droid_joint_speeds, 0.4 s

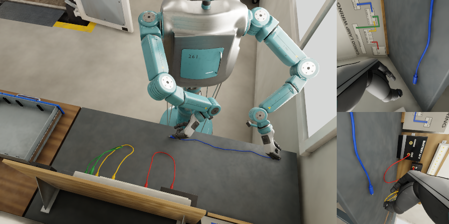R joints 82 -3 -124 85 59 -115 95, 396 -140 926, -24 -76 -60, 96 -29 -1, 17, tips 15 25 124, 15 69 125, 6 44 74. L joints 70 45 -103 98 4 -78 47, 538 345 926, 22 77 -60, -96 29 2, 17, tips 15 -24 125, 16 -69 125, 7 -43 74. Torso joints 391. Base. Camera 910 -208 1947, -52 3 -85, 6 100 0

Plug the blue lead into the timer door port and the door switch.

[-0.46, 0.00, 0.12, -0.43, -0.50, 0.06, -0.22, 0.83, 0.000, 0.000, 0.000, 0.000, 0.000, 0.000, 0.000, 0.000, 0.000, -0.22, -0.16, -0.07, -0.37, -0.19, 0.21, 0.20, 0.82, 0.000, 0.000, 0.000, 0.000, 0.000, 0.000, 0.000, 0.000, 0.000, 0.002, 0.000, 0.000, 0.000]
